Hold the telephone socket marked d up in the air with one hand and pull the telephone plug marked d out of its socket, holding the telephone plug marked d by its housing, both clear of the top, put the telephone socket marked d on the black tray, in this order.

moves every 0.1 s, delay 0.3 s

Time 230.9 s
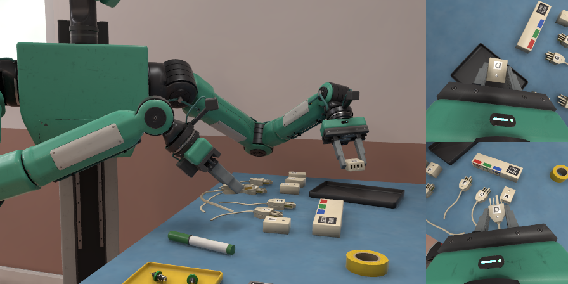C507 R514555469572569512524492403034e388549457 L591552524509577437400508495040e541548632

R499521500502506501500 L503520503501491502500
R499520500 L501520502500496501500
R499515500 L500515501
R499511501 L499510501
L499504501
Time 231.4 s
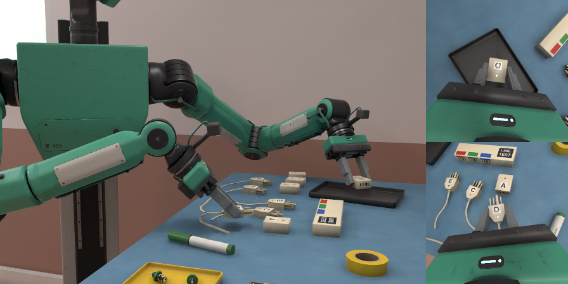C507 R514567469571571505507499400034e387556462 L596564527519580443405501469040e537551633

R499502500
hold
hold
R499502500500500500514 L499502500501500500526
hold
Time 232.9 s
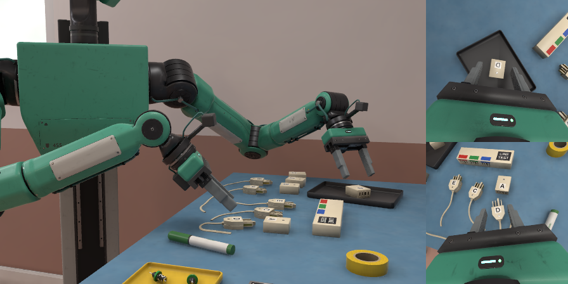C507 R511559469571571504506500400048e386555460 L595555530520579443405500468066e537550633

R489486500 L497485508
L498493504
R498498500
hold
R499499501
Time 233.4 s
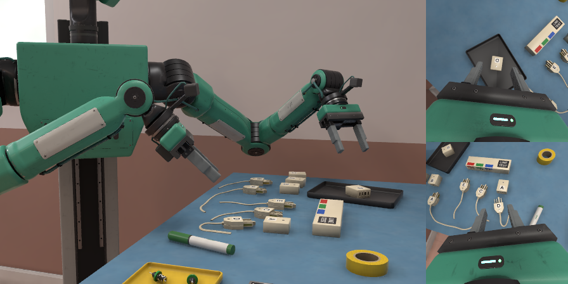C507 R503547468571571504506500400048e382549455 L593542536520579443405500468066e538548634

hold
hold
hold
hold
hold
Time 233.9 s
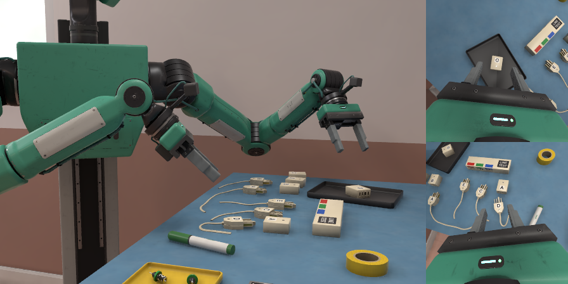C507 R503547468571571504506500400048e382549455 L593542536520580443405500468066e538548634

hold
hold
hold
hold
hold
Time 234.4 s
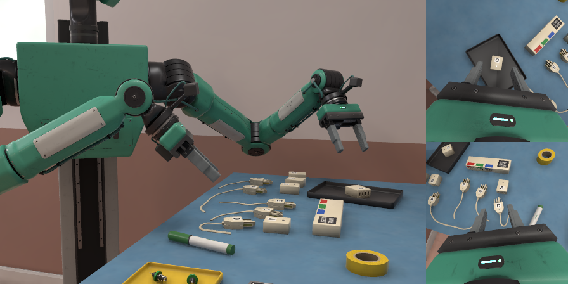C507 R503547468571571504506500400048e382549455 L593542536520580443405500468066e538548634

done
